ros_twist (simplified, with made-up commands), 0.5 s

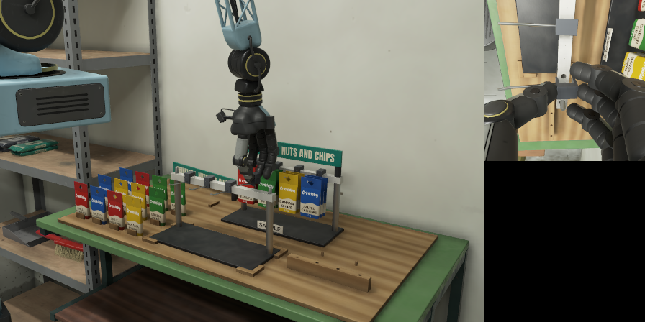R 626 46 240, 7 1 -100, 96 28 7, 22, tips 0 -20 175, 30 15 176, 0 26 179, -30 15 176. Camera -186 -925 614, 60 75 -26, 78 -62 0

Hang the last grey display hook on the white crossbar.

twist: {linear: {x: -0.003, y: 0.003, z: -0.013}, angular: {x: 0.02, y: -0.04, z: 0.00}}
gripper: {position: 0.008}
thumb: {thumb_x: 0.000, thumb_y: 0.000, thumb_z: 0.000}
index: {index_x: 0.000, index_y: 0.000, index_z: 0.000}
middle: {middle_x: 0.000, middle_y: 0.000, middle_z: 0.000}
ring: {ring_x: 0.000, ring_y: 0.000, ring_z: 0.000}
